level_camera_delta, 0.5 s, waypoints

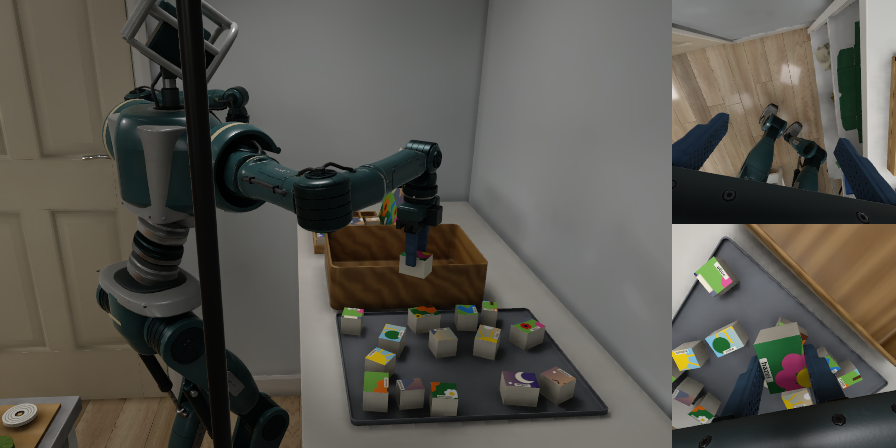R 171 463 1042, 1 100 -1, 53 0 85, 41. L -291 439 1650, 0 100 -1, 94 0 -35, 110. Base. Camera 630, 0 35 94, 100 -1 0

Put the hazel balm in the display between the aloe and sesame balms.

R422492686502542500498 L500500500 B500500500
